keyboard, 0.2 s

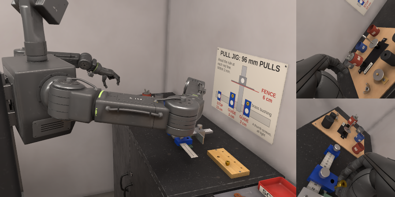R 153 450 1021, 0 100 -1, -14 1 99, 8, tips 13 27 104, 20 48 106, 5 48 105, -8 36 47, -18 35 43. L -196 400 1390, 19 94 28, -94 26 -23, 53, tips 12 -6 104, 20 -72 105, 5 -72 106, -8 -34 56, -18 -33 50. Base. Camera 561, 1 33 95, 100 -2 0

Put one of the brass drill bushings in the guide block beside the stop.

R> a2 f7 w6 x8 index 0 1 0 middle 0 1 0
